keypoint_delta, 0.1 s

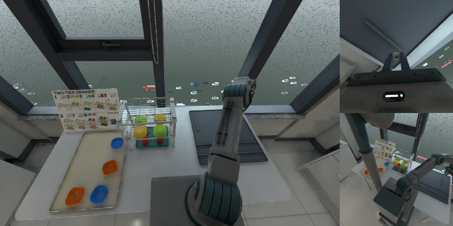R 485 697 667, -1 100 1, -74 -1 67, 20. Base. Camera 791, 0 75 66, 100 0 0

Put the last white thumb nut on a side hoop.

R457457490485500519508500482 B500500500
